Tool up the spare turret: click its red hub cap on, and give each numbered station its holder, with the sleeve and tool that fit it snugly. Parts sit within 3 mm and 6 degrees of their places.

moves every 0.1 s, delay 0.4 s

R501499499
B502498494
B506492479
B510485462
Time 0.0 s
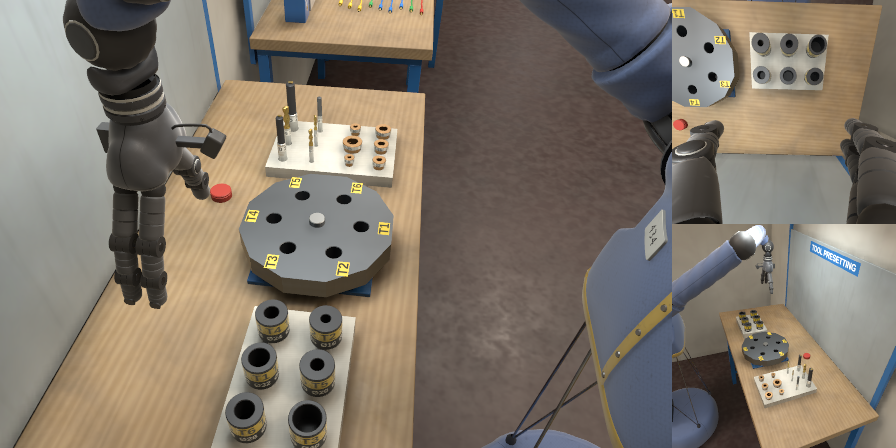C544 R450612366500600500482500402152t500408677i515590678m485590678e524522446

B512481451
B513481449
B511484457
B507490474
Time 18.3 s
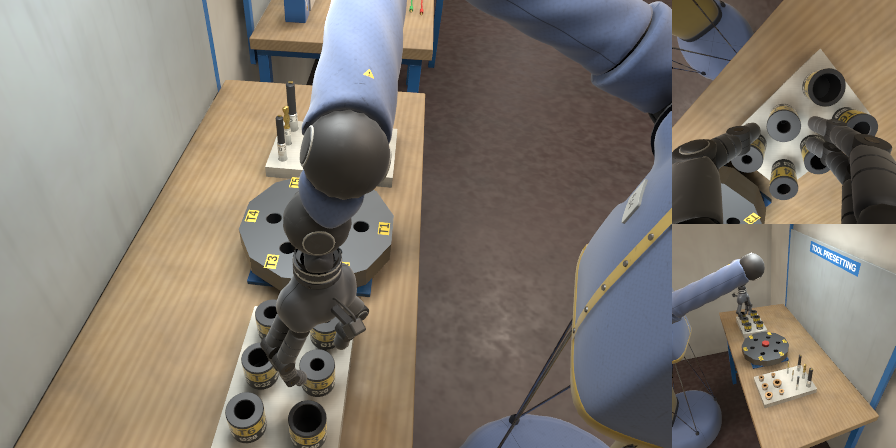C544 R493664357498600499418498443061t500457677i515541679m485541679e519543457

R501515499
R501514498t500505500i500495500m500495500
R501511499i500494500m500494500
R500507499t500506500
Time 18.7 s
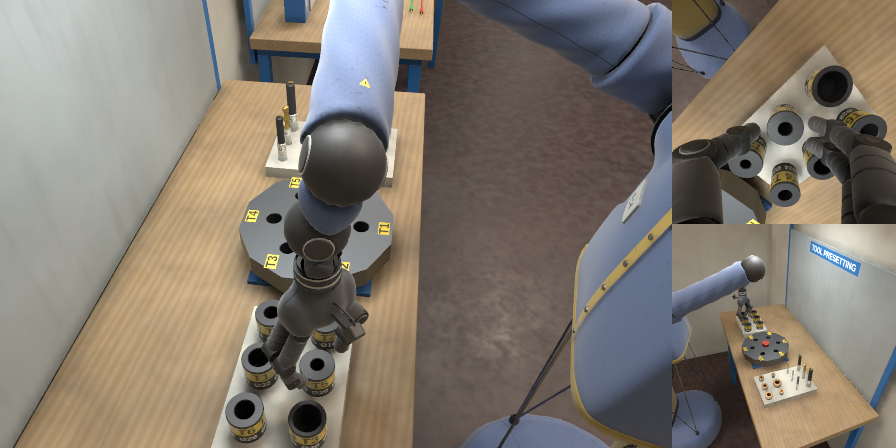C544 R493669358498600499418498443061t500457677i515541679m485541679e517547457

Rt500506499i500494499m500494499
R501500499t500506499i500494499m500494499
Rt500501500i500499500m500494500
Rt500505499i500496499m500496499
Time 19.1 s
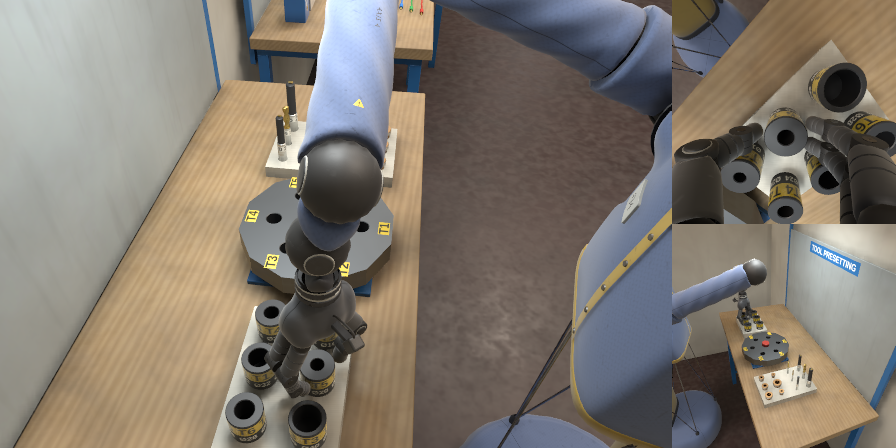C544 R493674358498600499418498443052t500462677i515536679m485536679e515550457

Rt500514496i500488497m500489497
Rt500524493i500481495m500483495
Rt500525492i500480495m500481495
Ri500480495m500481495
Rm500480494
Ri500480494
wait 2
R501498499
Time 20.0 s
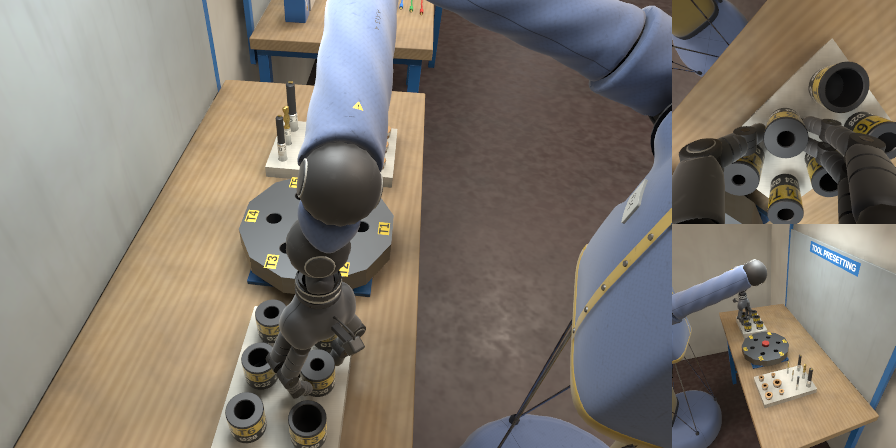C544 R493675358498600499418498443044t500466676i515533678m485533678e515550457

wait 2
R501488499e504491501
R501476499e507484502
R501462500500500500500e511478505
R501452502e514475507
R500450510e517473513
R499454520e519475521
R497462533e521480532
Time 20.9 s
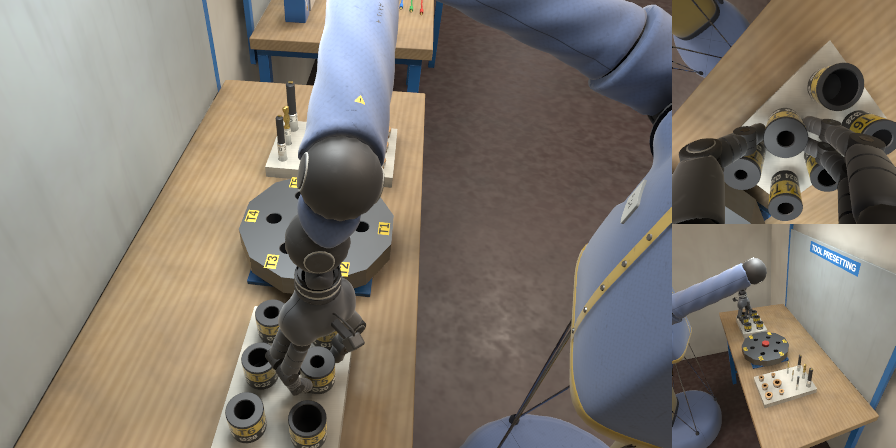C544 R493669358498600499418498443044t500466676i515533678m485533678e518545458

R496469543e522486538
R495477550e524487541
R495484553e531476535
R495489554e532478534
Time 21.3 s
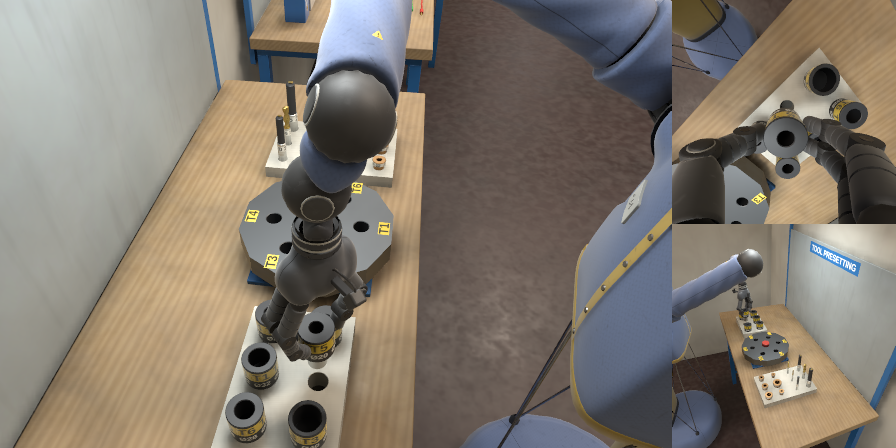C544 R493651364498600499418497443044t500466676i515533678m485533678e526534466

R495491553e528489536
R495494554e524500538
R494497555e523503537
R495498554e523505536
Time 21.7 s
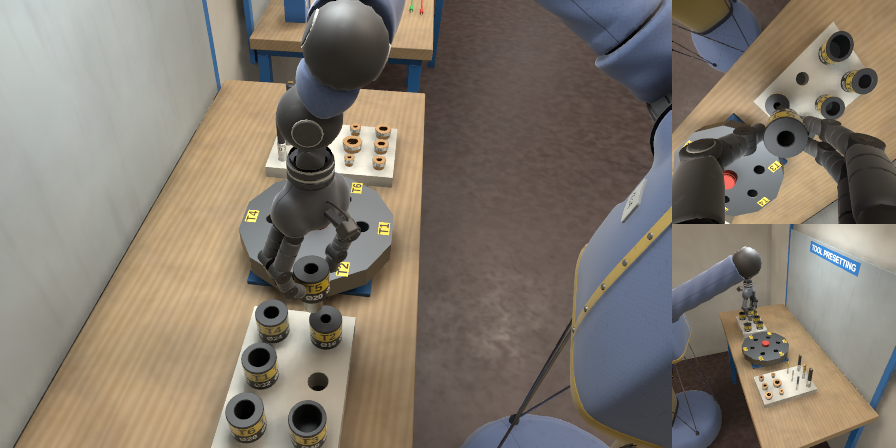C544 R491644385498600498418498443044t500466676i515533678m485533678e538526483

R495499554e523505534
R495499553e522506532
R495500553e522507530
R495502553e523507529
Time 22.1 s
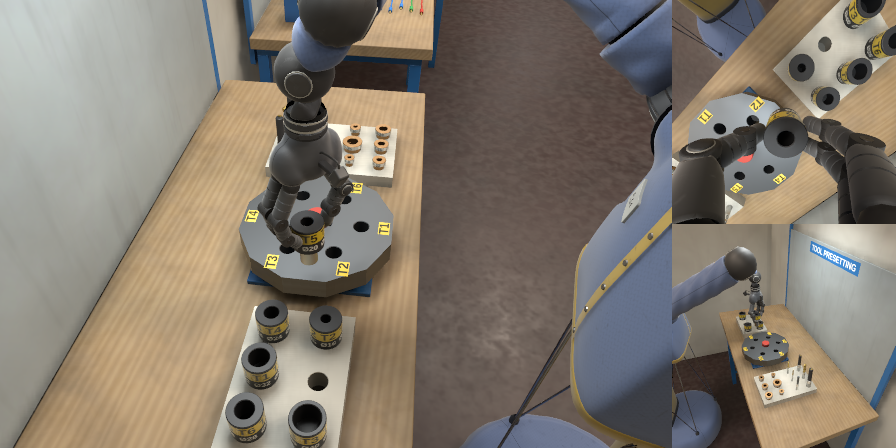C544 R489643409498600498418498443044t500466676i515533678m485533678e549527500

R495503554e522508527
R496504553e520510525
R496505549e518510523
R496507541e513510517
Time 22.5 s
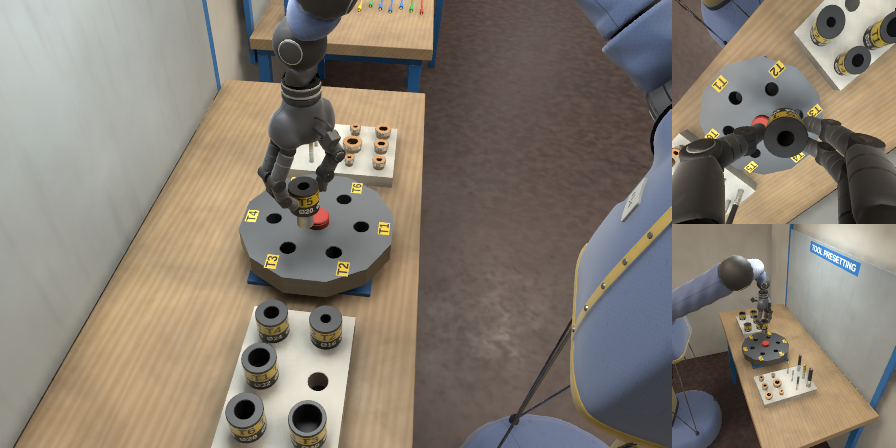C544 R486645432498600498418498443044t500466676i515533678m485533678e559530513

R497509532e509510514
R499510518e503510509
R500509507e499509505
R500505501e497506501
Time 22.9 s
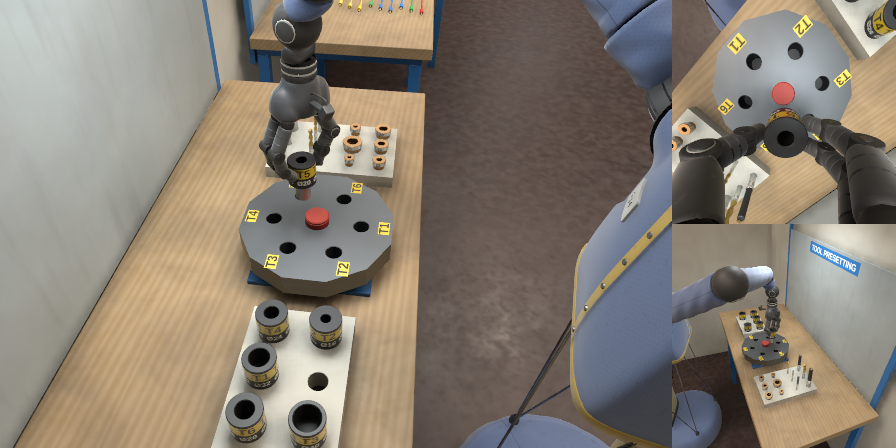C544 R485649454499600498418498443044t500466676i515533678m485533678e567534523

Re498503500
R501496499
hold
hold
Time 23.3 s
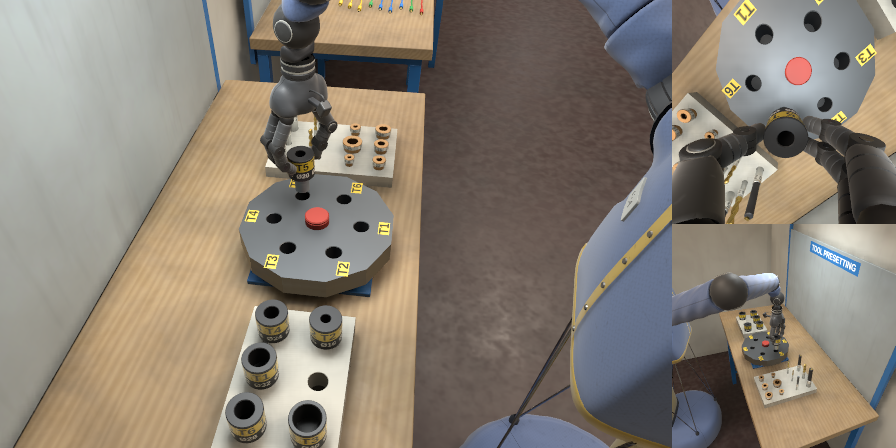C544 R484655461499600498418498443044t500466676i515533678m485533678e567537526

hold
hold
hold
R501495498
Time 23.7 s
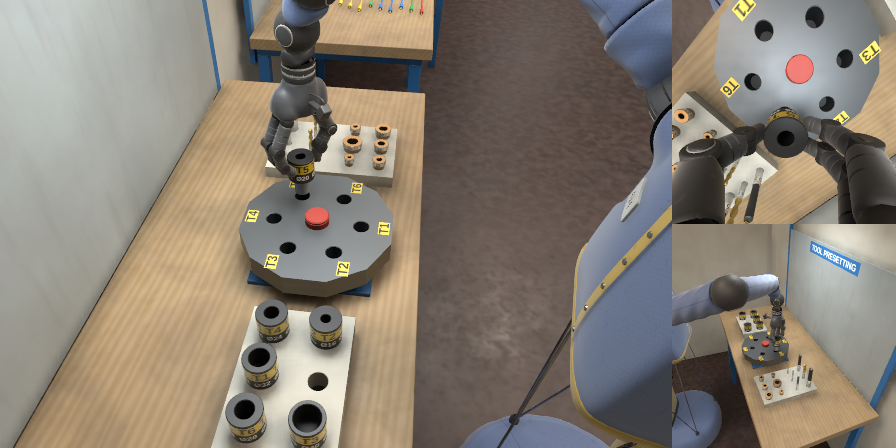C544 R484655462498600498418498443044t500466676i515533678m485533678e568537526

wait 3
R500497497
R500499496
R500501497
R501501498
R501501499
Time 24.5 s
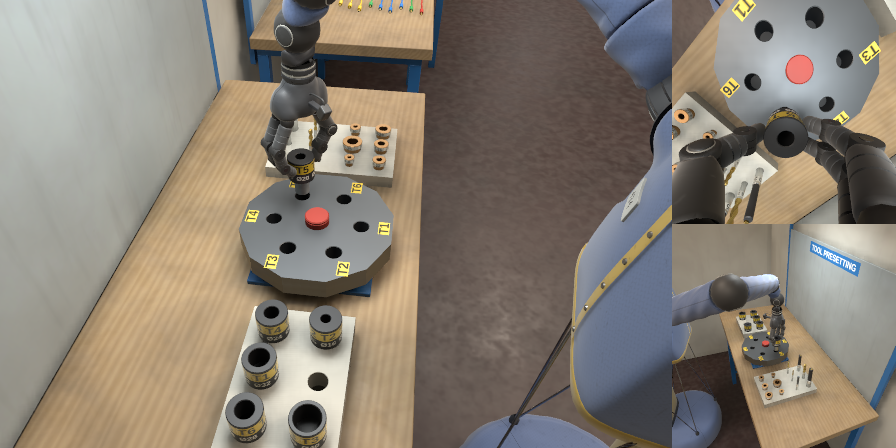C544 R484656461498600498418498443044t500466676i515533678m485533678e567537526

R501502499
R501504499
R501506498
R500508498
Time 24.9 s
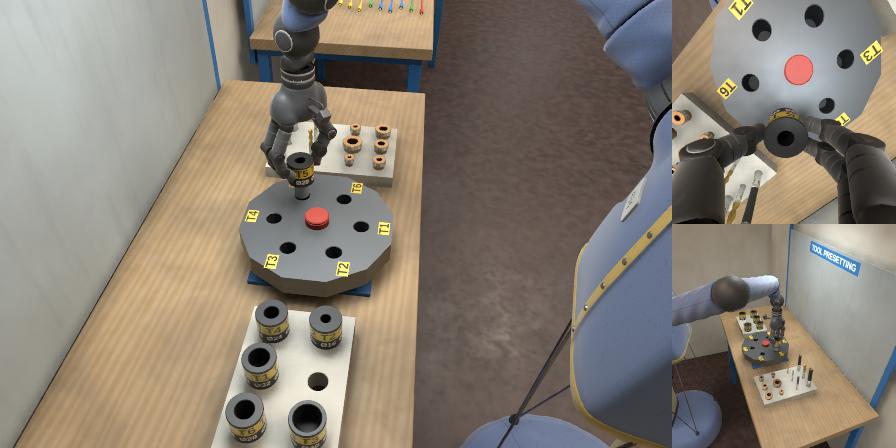C544 R484658461498600498418498443044t500466676i515533678m485533678e566539526

R500509498e495507500
R501510499e496507500
R501509498e496508501
R501506499e497508502
